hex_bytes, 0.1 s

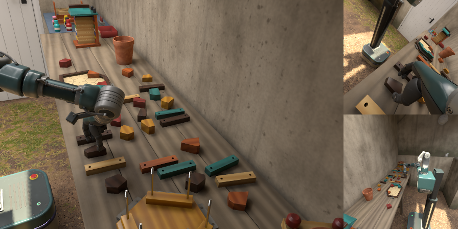R -224 575 739, 0 100 0, -61 0 79, 49, tips 15 15 124, 24 79 125, 6 79 125, -10 40 66, -21 39 60. Base. Camera 625, 3 52 85, 100 -5 0

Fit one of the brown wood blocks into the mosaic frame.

7F38048448008008009338008008008007EA8008007F3809800800800800800800800800800
